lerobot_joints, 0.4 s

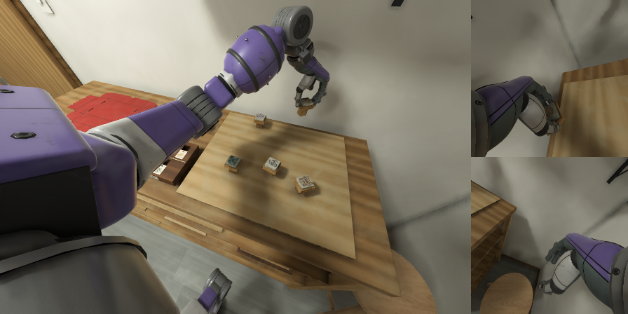R joints 68 54 -6 101 59 -90 5, 551 -371 951, 0 0 -100, 99 17 0, 46, tips 15 16 124, 23 77 125, 6 77 125, -10 40 66. L joints 95 28 -31 74 57 -85 -12, 667 180 952, 0 0 -100, -82 57 0, 37, tips 15 -20 124, 24 -72 125, 6 -72 126, -10 -42 57. Torso joints 355. Base. Head 41 50. Camera 165 50 1230, 49 42 -77, 65 -76 0
{"right_j1.pos": 68.2, "right_j2.pos": 53.8, "right_j3.pos": -6.4, "right_j4.pos": 100.7, "right_j5.pos": 59.1, "right_j6.pos": -90.0, "right_j7.pos": 4.6, "right_grip.pos": 48, "right_thumb_x.pos": 14.7, "right_thumb_y.pos": 15.8, "right_thumb_z.pos": 124.3, "right_index_x.pos": 23.3, "right_index_y.pos": 76.7, "right_index_z.pos": 125.4, "right_middle_x.pos": 6.0, "right_middle_y.pos": 77.3, "right_middle_z.pos": 125.4, "right_ring_x.pos": -9.8, "right_ring_y.pos": 40.1, "right_ring_z.pos": 65.6, "left_j1.pos": 95.0, "left_j2.pos": 27.5, "left_j3.pos": -30.8, "left_j4.pos": 73.6, "left_j5.pos": 56.5, "left_j6.pos": -85.4, "left_j7.pos": -11.8, "left_grip.pos": 38, "left_thumb_x.pos": 14.8, "left_thumb_y.pos": -20.1, "left_thumb_z.pos": 124.3, "left_index_x.pos": 23.6, "left_index_y.pos": -72.0, "left_index_z.pos": 125.4, "left_middle_x.pos": 5.9, "left_middle_y.pos": -71.5, "left_middle_z.pos": 125.5, "left_ring_x.pos": -10.1, "left_ring_y.pos": -42.4, "left_ring_z.pos": 56.8, "t1.pos": 355.1, "forward.pos": 0.0, "left.pos": 0.0, "turn_left.pos": 0.0, "pan.pos": 40.9, "tilt.pos": 50.1}

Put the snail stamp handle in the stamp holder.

{"right_j1.pos": 68.2, "right_j2.pos": 53.8, "right_j3.pos": -6.4, "right_j4.pos": 100.7, "right_j5.pos": 59.1, "right_j6.pos": -90.0, "right_j7.pos": 4.6, "right_grip.pos": 49, "right_thumb_x.pos": 14.9, "right_thumb_y.pos": 15.9, "right_thumb_z.pos": 124.3, "right_index_x.pos": 23.1, "right_index_y.pos": 76.0, "right_index_z.pos": 125.4, "right_middle_x.pos": 5.9, "right_middle_y.pos": 76.5, "right_middle_z.pos": 125.4, "right_ring_x.pos": -9.8, "right_ring_y.pos": 40.1, "right_ring_z.pos": 65.7, "left_j1.pos": 96.3, "left_j2.pos": 27.3, "left_j3.pos": -30.7, "left_j4.pos": 73.3, "left_j5.pos": 56.8, "left_j6.pos": -86.5, "left_j7.pos": -11.6, "left_grip.pos": 23, "left_thumb_x.pos": 16.2, "left_thumb_y.pos": -40.0, "left_thumb_z.pos": 119.5, "left_index_x.pos": 22.6, "left_index_y.pos": -61.3, "left_index_z.pos": 123.3, "left_middle_x.pos": 5.5, "left_middle_y.pos": -60.8, "left_middle_z.pos": 122.4, "left_ring_x.pos": -10.0, "left_ring_y.pos": -42.5, "left_ring_z.pos": 56.5, "t1.pos": 355.0, "forward.pos": 0.0, "left.pos": 0.0, "turn_left.pos": 0.0, "pan.pos": 40.8, "tilt.pos": 50.1}
